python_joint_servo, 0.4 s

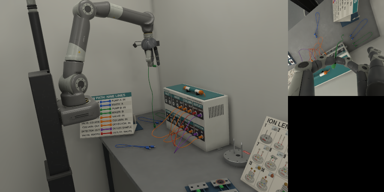R joints -29 15 -19 93 -20 87 -71, 568 119 454, 0 0 -100, 57 82 0, 0, tips 0 -15 157, 30 102 173, 0 7 160, -30 102 172. Torso joints 960. Base. Camera -117 -1414 689, 36 90 -25, 91 -39 -11
arm.servo_j([-0.501, 0.268, -0.329, 1.618, -0.354, 1.516, -1.245])
arm.gripper.move(0.000)
arm.move_thumb(0.000, -0.015, 0.157)
arm.move_index(0.030, 0.102, 0.173)
arm.move_middle(0.000, 0.007, 0.160)
arm.move_ring(-0.030, 0.102, 0.172)
torso.move(0.960)
base.move(0.000, 0.000, 0.000)

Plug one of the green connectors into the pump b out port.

arm.servo_j([-0.506, 0.253, -0.327, 1.636, -0.357, 1.509, -1.237])
arm.move_thumb(0.000, -0.012, 0.156)
arm.move_middle(0.000, 0.002, 0.157)
arm.move_ring(-0.030, 0.103, 0.172)
